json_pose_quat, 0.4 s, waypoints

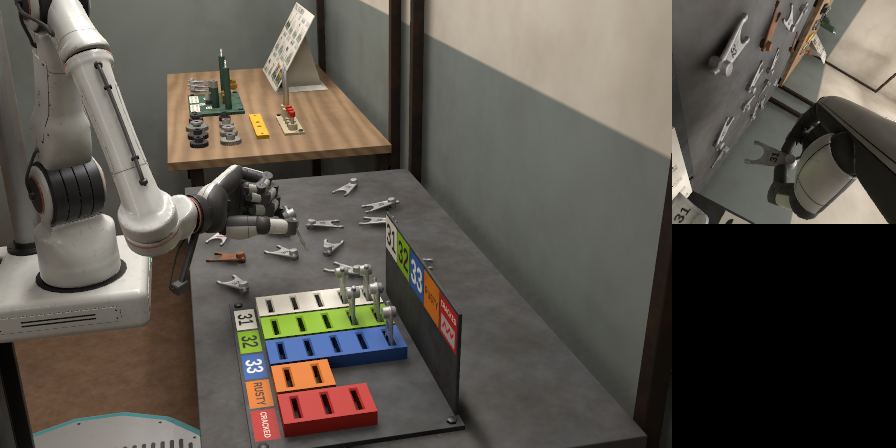R 466 -173 142, 98 1 -18, -2 100 -3, 8, tips 25 44 154, 26 84 156, 9 64 89, -15 61 79, -31 59 72. Base. Camera 290 -1461 665, 17 91 -38, 98 -20 -2
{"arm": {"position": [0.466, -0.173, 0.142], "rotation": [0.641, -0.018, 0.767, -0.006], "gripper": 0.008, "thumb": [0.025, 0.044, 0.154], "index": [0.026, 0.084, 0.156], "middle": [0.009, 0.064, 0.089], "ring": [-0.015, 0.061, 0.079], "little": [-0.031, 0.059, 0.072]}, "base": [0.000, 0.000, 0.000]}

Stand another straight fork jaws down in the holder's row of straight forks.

{"arm": {"position": [0.462, -0.181, 0.143], "rotation": [0.656, -0.013, 0.754, -0.021], "gripper": 0.000, "thumb": [0.026, 0.055, 0.150], "index": [0.028, 0.073, 0.151], "little": [-0.030, 0.059, 0.072]}}
